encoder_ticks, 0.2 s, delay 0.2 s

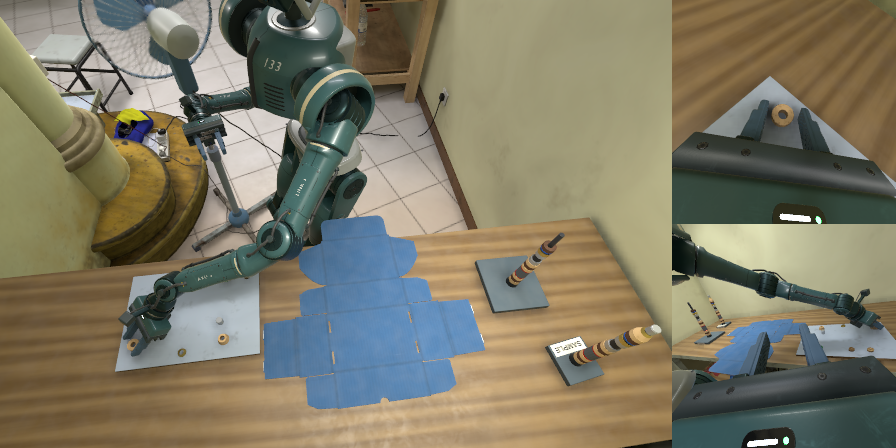R joints -12 14 -10 129 -87 67 -65, 302 -14 244, 12 99 0, 99 -12 1, 42. L joints 56 28 -78 51 20 -31 -115, 702 277 29, 76 8 -64, 11 -99 0, 42. Torso joints 465. Base. Camera 405 750 967, -30 -45 -84, -84 54 1
1911,2213,1940,3511,1058,2815,1308,42,2680,2366,1162,2633,2280,1691,737,42,465,0,0,2048

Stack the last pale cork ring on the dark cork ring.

1911,2213,1940,3511,1058,2815,1308,42,2680,2365,1162,2632,2280,1691,736,22,465,0,0,2048
